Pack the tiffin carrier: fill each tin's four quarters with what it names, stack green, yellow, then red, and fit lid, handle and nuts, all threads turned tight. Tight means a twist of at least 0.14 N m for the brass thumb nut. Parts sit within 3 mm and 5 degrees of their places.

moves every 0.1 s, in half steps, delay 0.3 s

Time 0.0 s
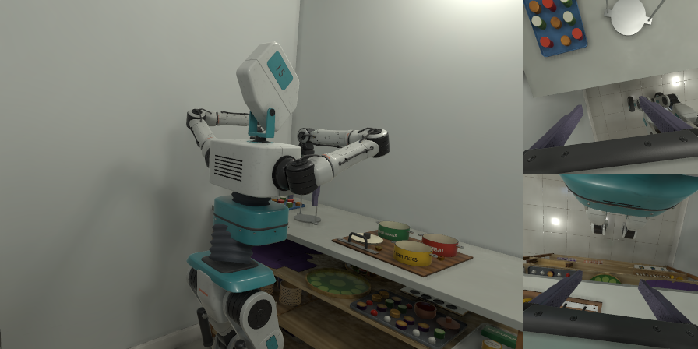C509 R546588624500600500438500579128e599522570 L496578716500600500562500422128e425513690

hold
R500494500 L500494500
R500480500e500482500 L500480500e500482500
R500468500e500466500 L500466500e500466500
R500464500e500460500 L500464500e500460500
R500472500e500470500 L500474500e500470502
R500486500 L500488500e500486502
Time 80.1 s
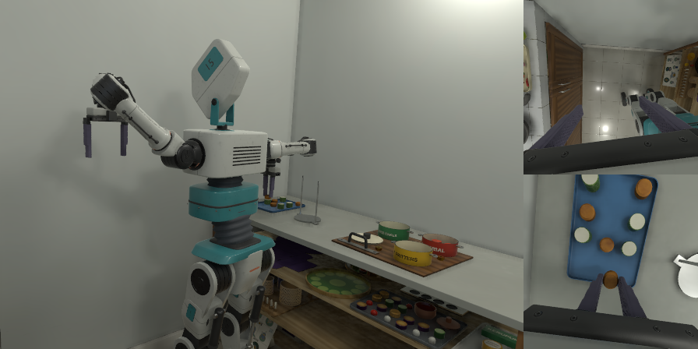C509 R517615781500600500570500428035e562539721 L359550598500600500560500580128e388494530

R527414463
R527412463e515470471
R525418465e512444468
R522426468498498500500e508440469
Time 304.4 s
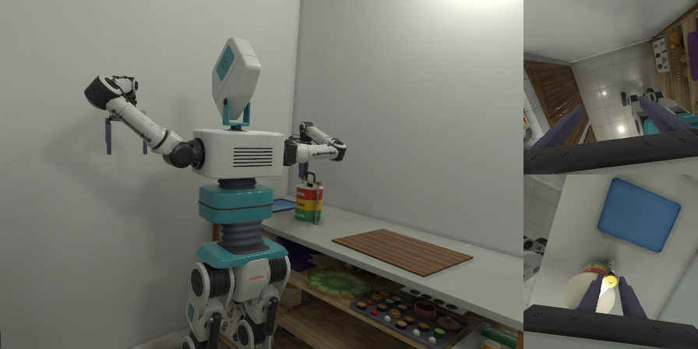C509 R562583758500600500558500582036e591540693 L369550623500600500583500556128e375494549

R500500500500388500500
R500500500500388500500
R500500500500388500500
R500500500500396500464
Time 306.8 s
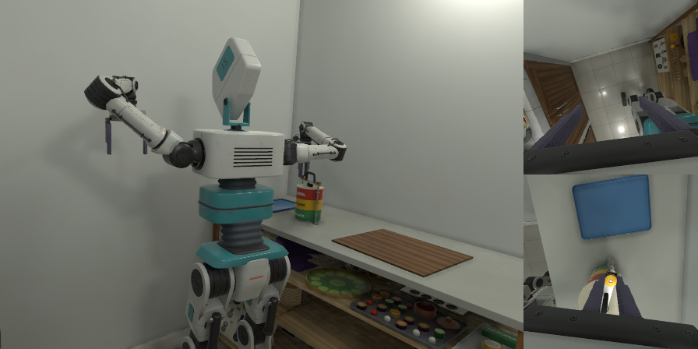C509 R562583758500600499594500535025e591540693 L369549623500600500583500556128e375494549

R500500502502612500500
R500500502500612498500
R500500502500612498500
R500500502502612500500
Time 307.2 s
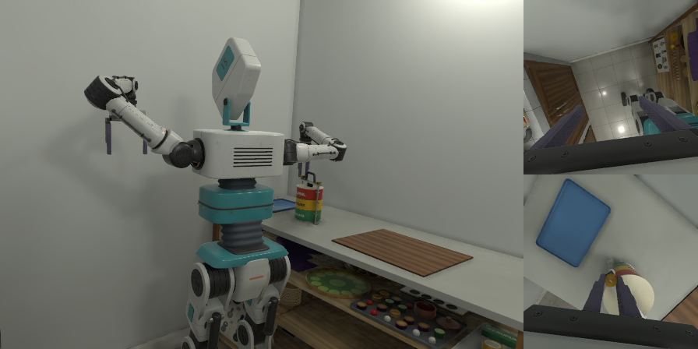C509 R561583758500600499587500452025e591540693 L369549623500600500583500556128e375494549

R500500502500612500500
R500500502500604500511
R500500500500564500500
hold
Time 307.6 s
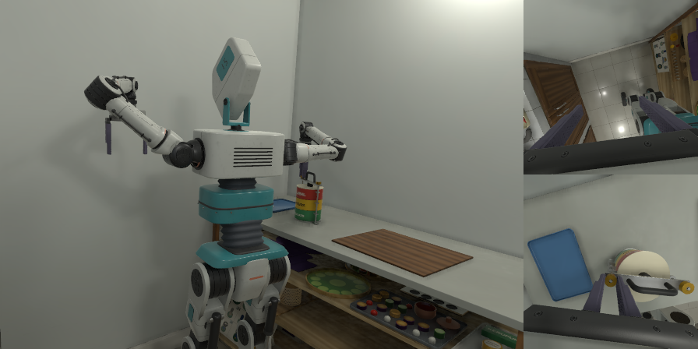C509 R561583758500600500520500402025e591540693 L369549623500600500583500556128e375494549

R500500500500502498500
hold
R500500500500500500500
hold
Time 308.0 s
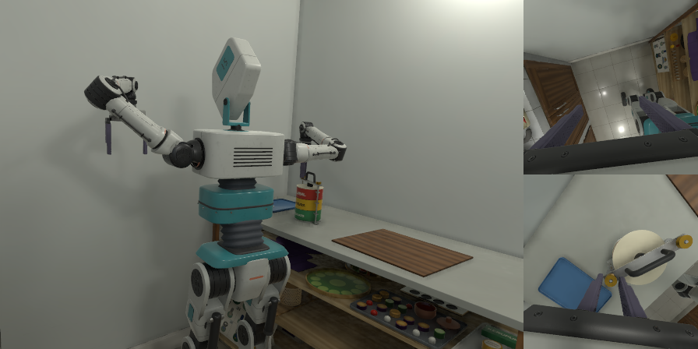C509 R561583758500600499471499404036e591540693 L369550623500600500583500556128e375494549

hold
R500500500500452500500
R500500500500404500500
R500500500500390500500
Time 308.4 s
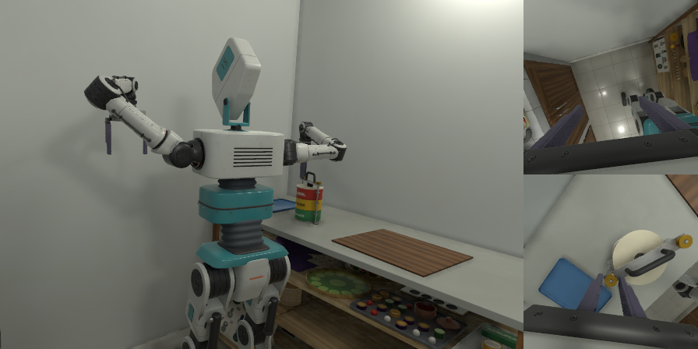C509 R561583758500600500471500404036e591540693 L369550623500600500583500556128e375494549

R500500500500390500500
R500500500500388500500
R500500500500388500500
R500500500500388500500
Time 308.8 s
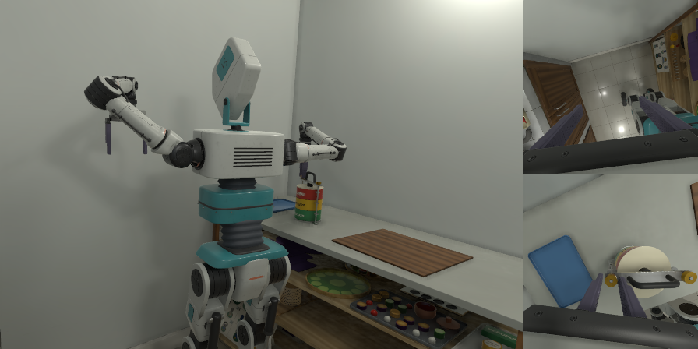C509 R561583758500600500527500404036e591540693 L369550623500600500583500556128e375494549

R500500500500388500500
R500500500500388500500
R500500500500388500500
R500500500500390500500
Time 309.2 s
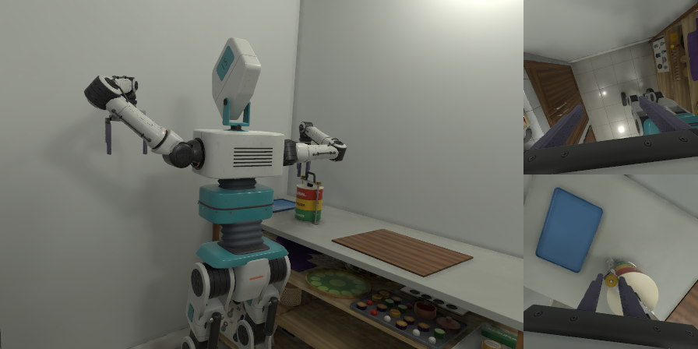C509 R561583758500600500591500458036e591540693 L369550623500600500583500556128e375494549

R500500500500390500500
R500500500500388500500
R500500500500388500500
R500500500500388500500
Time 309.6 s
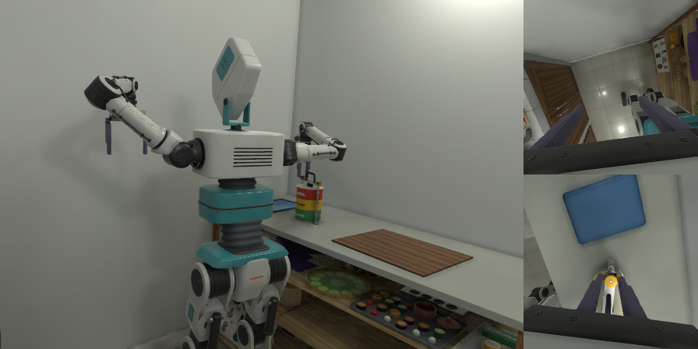C509 R561583758500600500591500541036e591540693 L369550623500600500583500556128e375494549

R500500500500388500500
R500500500500388500500
R500500500500390500500
R500500500500390500500
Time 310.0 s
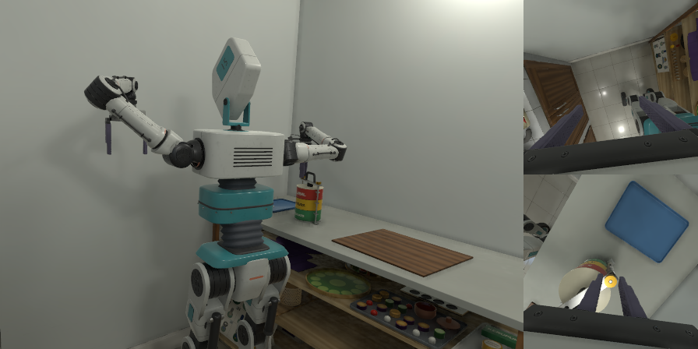C509 R561583758500600500529500596036e591540693 L369550623500600500583500556128e375494549

R500500500500388498500
R500500500500388498500
R500500500498396500464
R500500500498436500500
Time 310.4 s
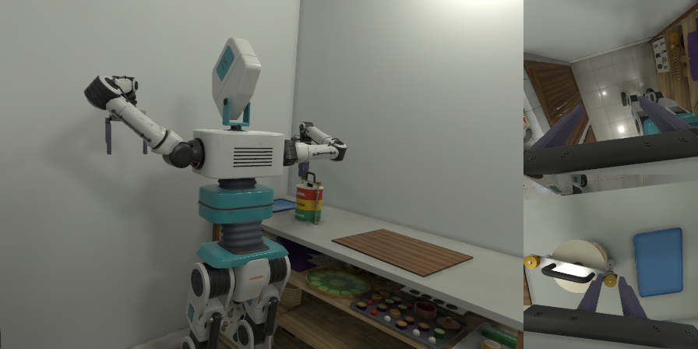C509 R561583758499600500447500585036e591540693 L369550623500600500583500556128e375494549

R500502500500478500500
hold
hold
hold
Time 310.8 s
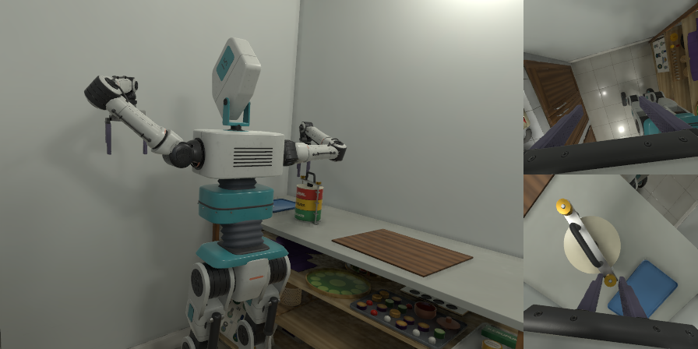C509 R561583758500600500405500530035e591540693 L369550623500600500583500556128e375494549

R500500500500508500500
R500500500500548500500
R500500500500590500500
R498500500500608500500
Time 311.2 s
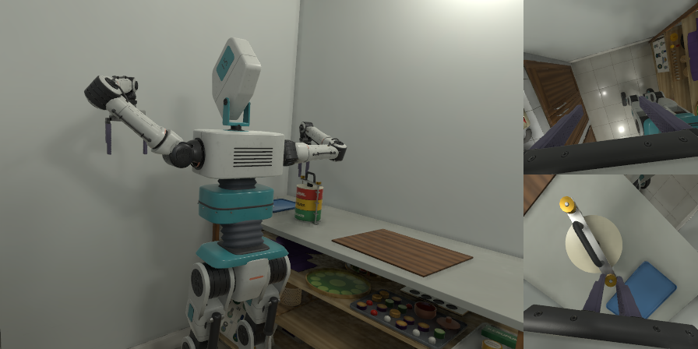C509 R562583758500600500404500529025e591540693 L369549623500600500583500556128e375494549

R498500500500612500500
R498500500500612500500
R498500500500612500500
R498500500502612500500
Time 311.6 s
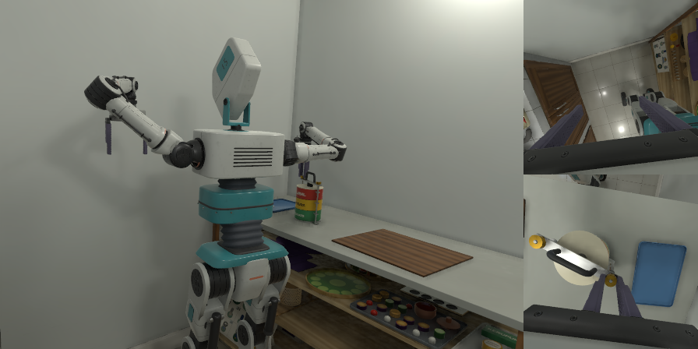C509 R562583758500600500435500576025e591540693 L369549623500600500583500556128e375494549

R498500501502610500500
R498500501500610500500
R498500501502612500500
R500500502502612500500
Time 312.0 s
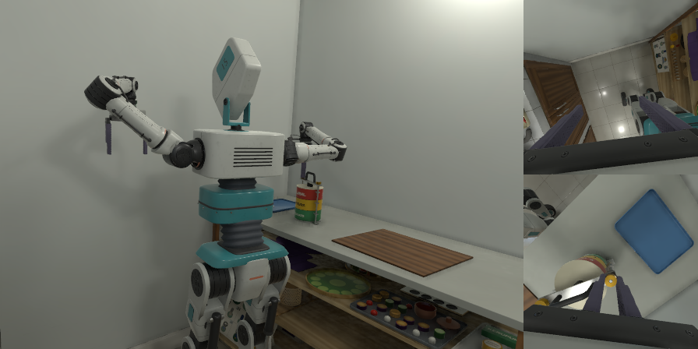C509 R562583758500600500526500597025e591540693 L369549623500600500583500556128e375494549

R500500502500612500500
R500500502500612500500
R500500502502612500500
R500500502502612500500
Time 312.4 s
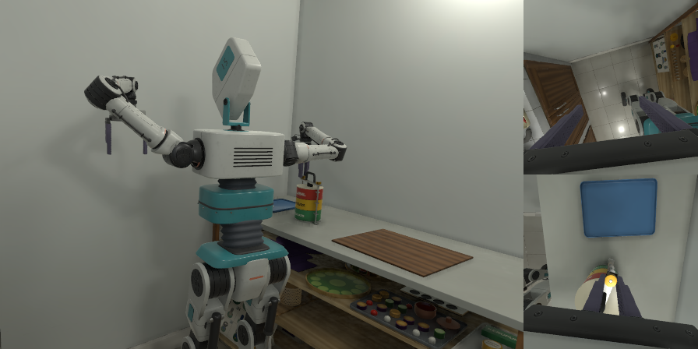C509 R562583758500600499590500544025e591540693 L369549623500600500583500556128e375494549

R500500502500612500500
R500500502500612500500
R500500502502612499500
R500500502500612498500
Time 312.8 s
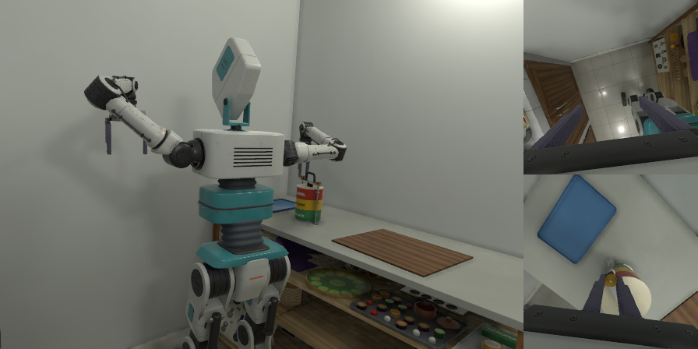C509 R562584758500600499592500461025e591540693 L369549623500600500583500556128e375494549

R500500502500612500500
R500500502502612500500
R500500500500604500511
R500500500500564500500
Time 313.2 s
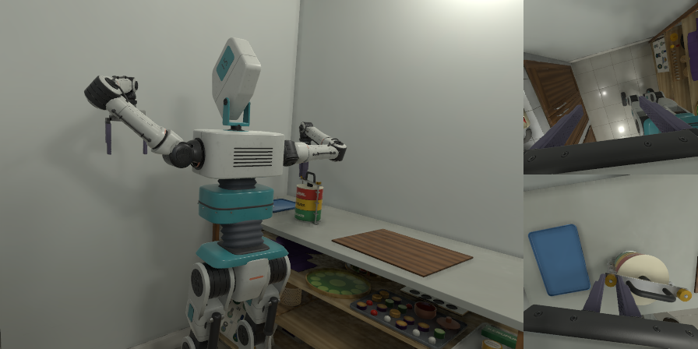C509 R561584758500600499531499405025e591540693 L369549623500600500583500556128e375494549

hold
hold
R500500500500500500500
hold
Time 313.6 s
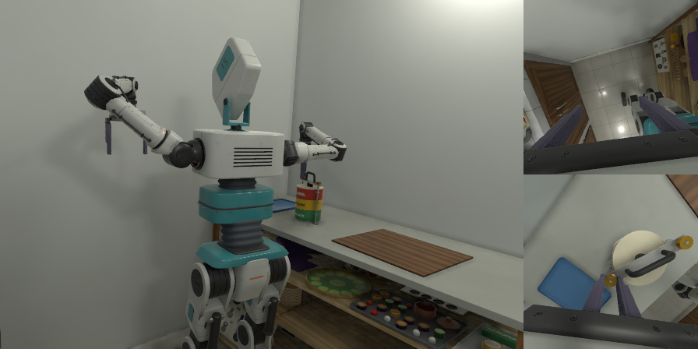C509 R561584758500600500471499404025e591540693 L369549623500600500583500556128e375494549

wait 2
R500500500500452500500
R500500500500404500500
R500500500500390500500
R500500500500390500500
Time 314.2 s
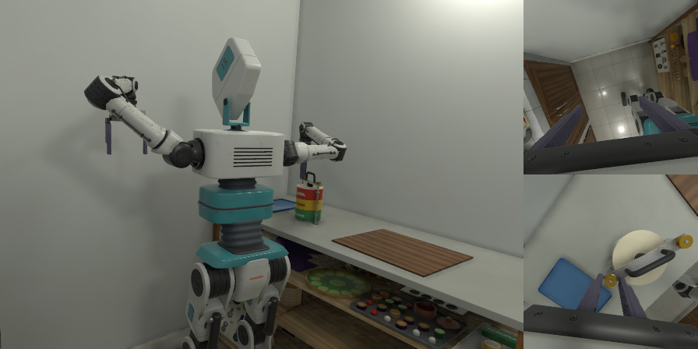C509 R561584758500600500471500404036e591540693 L369550623500600500583500556128e375494549

R500500500500388500500
R500500500500388500500
R500500500500388500500
R500500500500388500500
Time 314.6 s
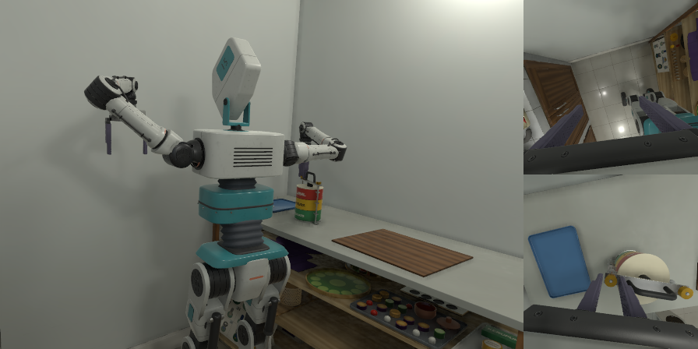C509 R561584758500600500547500412036e591540693 L369550623500600500583500556128e375494549

R500500500500388500500
R500500500500388500500
R500500500500390500500
R500500500500390500500
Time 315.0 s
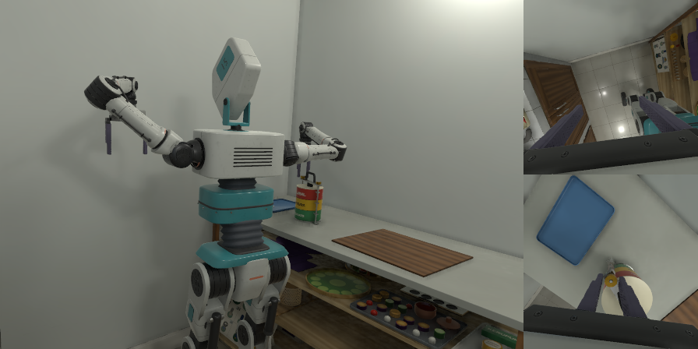C509 R561584758500600500598500478036e591540693 L369550623500600500583500556128e375494549

R500500500500388500500
R500500500500388500500
R500500500500388500500
R500500500500388500500
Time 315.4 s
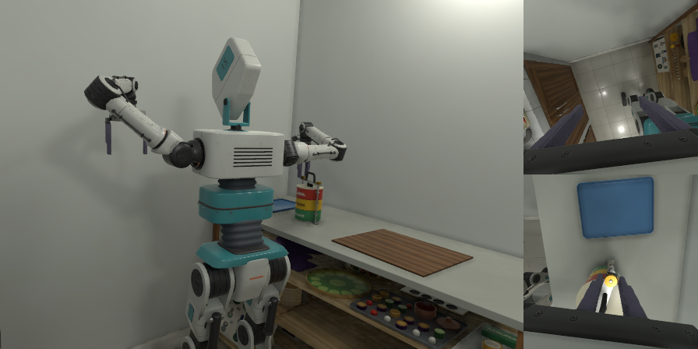C509 R561584758500600500581500559036e591540693 L369550623500600500583500556128e375494549

R500500500500388500500
R500500500498390500500
R500500500498390500500
R500502502500388500500
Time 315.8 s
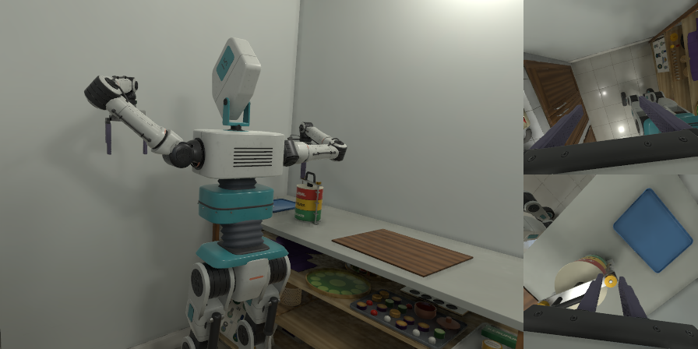C509 R561584758500600500508500600036e591540693 L369550623500600500583500556128e375494549

R500500500500388500500
R500500500500396500464
R500500500500436500500
R500500500500478500500
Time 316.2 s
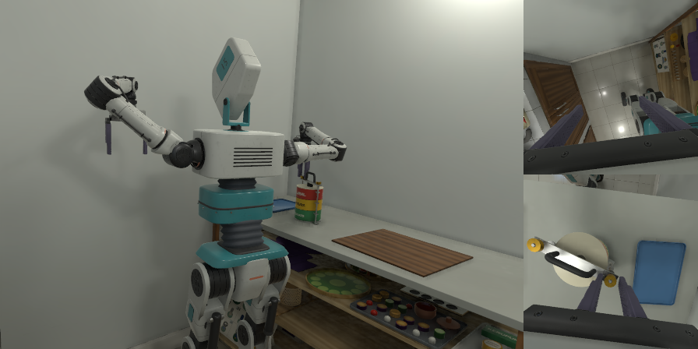C509 R561584758500600500430500571036e591540693 L369550623500600500583500556128e375494549

hold
hold
hold
R500500500500508500500
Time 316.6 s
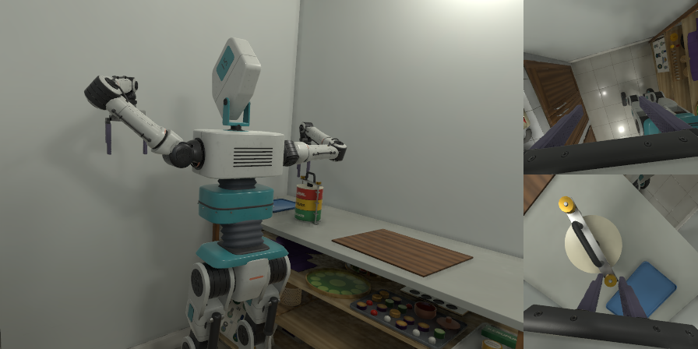C509 R561584758500600500404500529035e591540693 L369550623500600500583500556128e375494549

R500500500500550500500
R500500500500594500500
R500500500500612500500
R500500500500616500500
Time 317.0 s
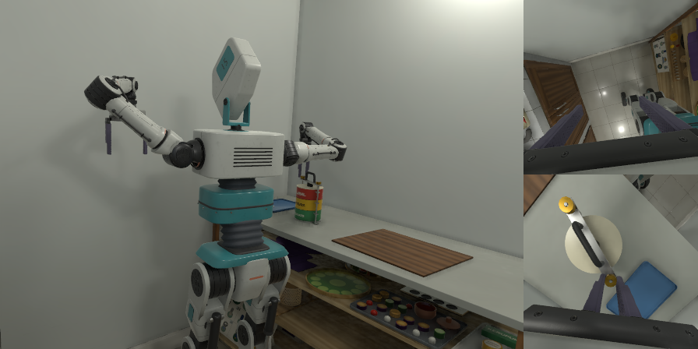C509 R562584758500600500405500531025e591540693 L369549623500600500583500556128e375494549

R500500500500616500500
R498500500500616500500
R498500501500616500500
R500500502500616500500
